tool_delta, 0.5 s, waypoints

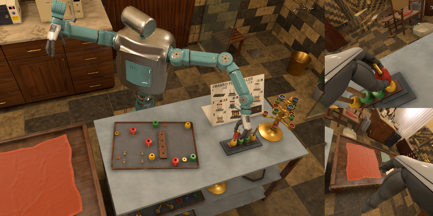R -526 966 1265, 0 100 0, -35 0 -94, 96, tips 15 -12 123, 21 106 124, 4 106 125. L 561 1337 993, -27 95 -13, -40 1 92, 31, tips 15 -23 124, 24 -69 125, 6 -68 125. Base. Camera 2281, 5 75 66, 100 -7 0

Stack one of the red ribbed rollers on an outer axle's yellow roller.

R500500500 L489500535500500500485t501480495i499511497m500510497
